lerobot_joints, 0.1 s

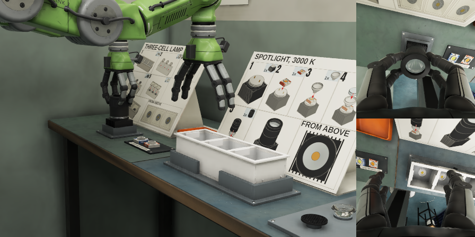R joints -4 -19 81 47 130 137 -147, 503 -158 161, 4 3 -100, 17 -98 -3, 126, tips 18 -74 147, 18 74 147, -18 74 147, -18 -74 147. L joints 5 -21 89 28 40 -118 130, 499 234 106, 0 0 -100, 9 -100 0, 42, tips 20 28 146, 18 -30 146, -18 -28 146, -18 28 146. Torso joints 763. Camera -249 -1058 346, 59 78 -20, 80 -60 1
{"right_j1.pos": -4.3, "right_j2.pos": -18.6, "right_j3.pos": 81.5, "right_j4.pos": 46.6, "right_j5.pos": 130.2, "right_j6.pos": 136.6, "right_j7.pos": -146.6, "right_grip.pos": 100, "right_thumb_x.pos": 18.4, "right_thumb_y.pos": -73.8, "right_thumb_z.pos": 146.7, "right_index_x.pos": 18.4, "right_index_y.pos": 73.7, "right_index_z.pos": 146.7, "right_middle_x.pos": -18.4, "right_middle_y.pos": 73.7, "right_middle_z.pos": 146.7, "right_ring_x.pos": -18.4, "right_ring_y.pos": -73.7, "right_ring_z.pos": 146.7, "left_j1.pos": 4.9, "left_j2.pos": -20.5, "left_j3.pos": 88.6, "left_j4.pos": 27.8, "left_j5.pos": 39.6, "left_j6.pos": -117.8, "left_j7.pos": 130.0, "left_grip.pos": 33, "left_thumb_x.pos": 20.1, "left_thumb_y.pos": 27.9, "left_thumb_z.pos": 145.7, "left_index_x.pos": 18.4, "left_index_y.pos": -29.6, "left_index_z.pos": 145.9, "left_middle_x.pos": -18.4, "left_middle_y.pos": -28.4, "left_middle_z.pos": 145.9, "left_ring_x.pos": -18.4, "left_ring_y.pos": 28.3, "left_ring_z.pos": 145.7, "t1.pos": 763.1}

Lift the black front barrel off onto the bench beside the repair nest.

{"right_j1.pos": -4.3, "right_j2.pos": -18.5, "right_j3.pos": 81.4, "right_j4.pos": 46.6, "right_j5.pos": 130.3, "right_j6.pos": 136.6, "right_j7.pos": -146.5, "right_grip.pos": 100, "right_thumb_x.pos": 18.4, "right_thumb_y.pos": -73.8, "right_thumb_z.pos": 146.7, "right_index_x.pos": 18.4, "right_index_y.pos": 73.6, "right_index_z.pos": 146.7, "right_middle_x.pos": -18.4, "right_middle_y.pos": 73.6, "right_middle_z.pos": 146.7, "right_ring_x.pos": -18.4, "right_ring_y.pos": -73.6, "right_ring_z.pos": 146.7, "left_j1.pos": 5.0, "left_j2.pos": -20.5, "left_j3.pos": 91.2, "left_j4.pos": 24.1, "left_j5.pos": 38.8, "left_j6.pos": -116.3, "left_j7.pos": 148.5, "left_grip.pos": 21, "left_thumb_x.pos": 18.6, "left_thumb_y.pos": -8.0, "left_thumb_z.pos": 129.0, "left_index_x.pos": 18.4, "left_index_y.pos": 19.6, "left_index_z.pos": 119.5, "left_middle_x.pos": -18.4, "left_middle_y.pos": 20.0, "left_middle_z.pos": 118.8, "left_ring_x.pos": -18.4, "left_ring_y.pos": -19.6, "left_ring_z.pos": 119.7, "t1.pos": 763.1}
